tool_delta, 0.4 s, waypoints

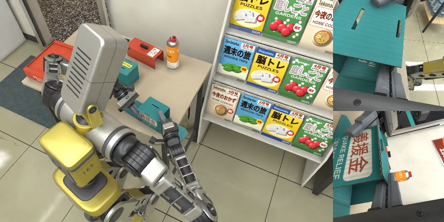R -45 1050 777, -33 0 94, -1 -100 0, 1. L -145 1097 803, 62 64 -45, -59 0 -81, 1. Base. Camera 1146, -1 80 60, 100 2 0

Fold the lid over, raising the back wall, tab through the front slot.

R500499500500500499501 L499499500501500500513 B500500500
